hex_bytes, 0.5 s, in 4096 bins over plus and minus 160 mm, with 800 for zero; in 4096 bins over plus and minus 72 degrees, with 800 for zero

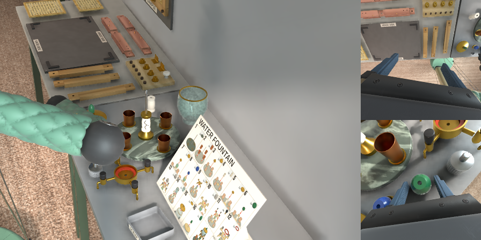R -241 1166 1409, 62 77 -15, -23 0 -97, 65. L -346 708 2036, 0 100 0, 11 0 -99, 110. Base. Camera 1185, 3 58 81, 100 -5 0

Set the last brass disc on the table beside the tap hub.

92C7ED6B48058007FA69B800800800800800800000800800800
